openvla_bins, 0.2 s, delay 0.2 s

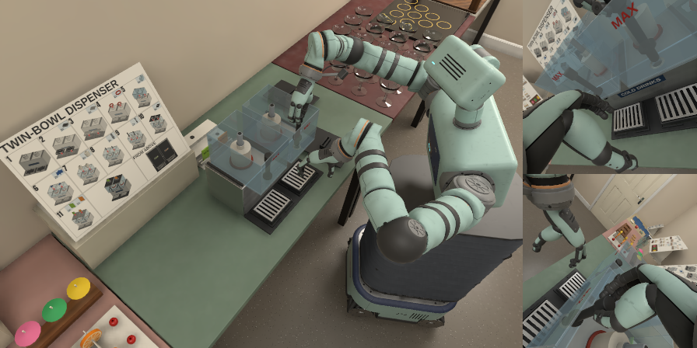R 109 -162 1061, 0 62 78, -61 62 -49, 15, tips 13 25 104, 20 52 105, 5 52 106. L 157 -2 1055, -1 62 78, 99 9 -7, 65, tips 13 0 105, 20 -78 106, 6 -78 105. Base. Camera 1807, 1 -62 -78

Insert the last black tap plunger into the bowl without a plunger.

129 129 130 125 127 129 1 128 128 128 128 128 128 128 128 128 128 128 128 128 128 128 206 128 128 128 128 128 128 128 128 128 128 128 128
